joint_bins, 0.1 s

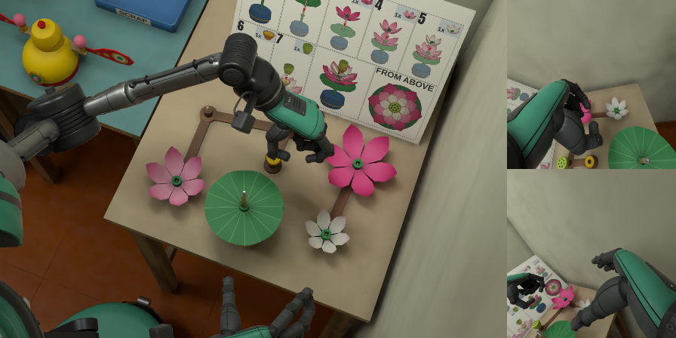R joints 18 14 -41 136 -9 -67 90, 439 64 298, 41 79 -46, 91 -37 18, 96, tips 15 -12 123, 21 106 124, 4 106 125, -13 107 122, -28 104 102. L joints 33 42 -4 98 66 -85 6, 531 282 221, -9 -32 -94, -96 27 0, 13, tips 17 -27 106, 17 -67 107, 6 -44 74, -10 -40 66, -21 -39 59. Torso joints 298. Base. Camera 378 -141 1343, 7 35 -93, 99 -17 1

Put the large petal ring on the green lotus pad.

128 128 128 128 128 128 128 255 128 128 128 128 128 128 128 128 128 128 128 128 128 128 128 143 123 120 107 122 131 121 37 128 128 128 128 128 128 128 128 128 128 128 128 128 128 128 128 128 128 128
